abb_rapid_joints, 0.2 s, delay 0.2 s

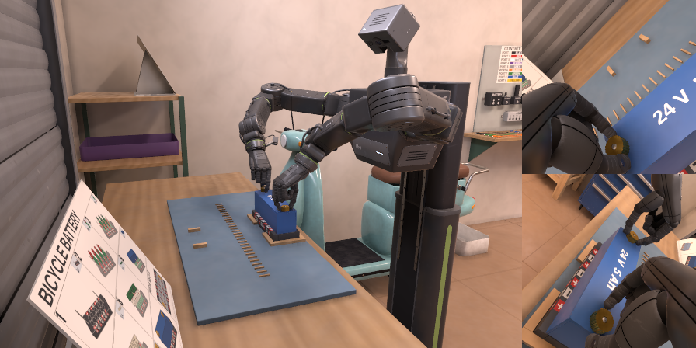R joints 102 49 -113 113 114 -41 -37, 438 -90 112, 0 0 -100, 4 100 0, 18, tips 13 18 104, 12 61 105, 6 36 60, -8 34 53, -18 34 48. L joints 108 37 -119 133 50 -73 105, 438 90 112, 0 0 -100, -100 2 0, 10, tips 13 -23 105, 13 -55 105, 5 -36 62, -8 -34 55, -17 -33 50. Torso joints 716. Base. Camera 791 997 461, -29 -92 -26, -95 30 -1
T_ROB_R: MoveAbsJ [101.9,48.8,-113.4,113.4,114.1,-41.3,-37.4], vmax, fine, tool0;
T_ROB_R: g_MoveTo 18.0;
T_ROB_R: Set_thumb [12.7,17.9,104.1];
T_ROB_R: Set_index [12.4,60.7,105.2];
T_ROB_R: Set_middle [5.9,36.3,59.8];
T_ROB_R: Set_ring [-8.1,34.1,52.9];
T_ROB_R: Set_little [-17.9,33.5,47.6];
T_ROB_L: MoveAbsJ [107.8,36.8,-118.6,132.8,49.7,-73.3,105.1], vmax, fine, tool0;
T_ROB_L: g_MoveTo 9.6;
T_ROB_L: Set_thumb [12.9,-23.3,104.8];
T_ROB_L: Set_index [12.7,-54.6,105.5];
T_ROB_L: Set_middle [5.1,-36.3,62.0];
T_ROB_L: Set_ring [-8.0,-33.5,55.1];
T_ROB_L: Set_little [-17.4,-33.0,49.5];
Set_torso [715.6];
Set_base [0.0,0.0,0.0];

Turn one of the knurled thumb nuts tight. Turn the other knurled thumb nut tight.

T_ROB_R: MoveAbsJ [101.8,48.7,-113.4,113.2,114.2,-41.4,-37.6], vmax, fine, tool0;
T_ROB_R: g_MoveTo 18.6;
T_ROB_R: Set_thumb [12.9,18.3,104.4];
T_ROB_R: Set_index [12.1,60.0,105.2];
T_ROB_R: Set_middle [5.8,36.3,59.9];
T_ROB_R: Set_ring [-8.2,34.0,52.9];
T_ROB_R: Set_little [-17.6,33.3,47.3];
T_ROB_L: MoveAbsJ [107.0,36.3,-118.7,132.4,49.3,-73.9,106.2], vmax, fine, tool0;
T_ROB_L: g_MoveTo 0.0;
T_ROB_L: Set_thumb [13.8,-41.1,99.5];
T_ROB_L: Set_index [14.8,-40.6,101.2];
T_ROB_L: Set_middle [5.2,-36.4,57.8];
T_ROB_L: Set_ring [-8.0,-33.5,52.0];
T_ROB_L: Set_little [-17.4,-33.0,47.5];
Set_base [0.0,0.1,0.0];
